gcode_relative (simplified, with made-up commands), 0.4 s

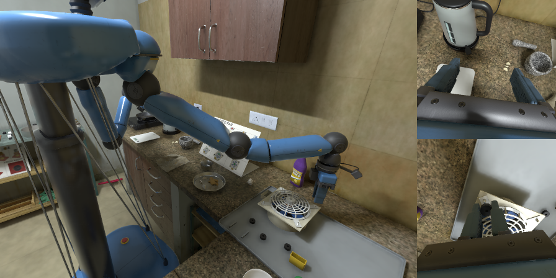R 441 -738 852, 0 0 -100, -92 -38 0, 20. L 513 339 957, 70 -12 -71, -16 -99 0, 94. Base. Camera -283 -775 1326, 73 57 -39, 63 -78 3

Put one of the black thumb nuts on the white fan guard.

T1 G91 G1 X3.8 Y0.6 Z-2.0 A0.2 B-0.4 C1.7 S17.5
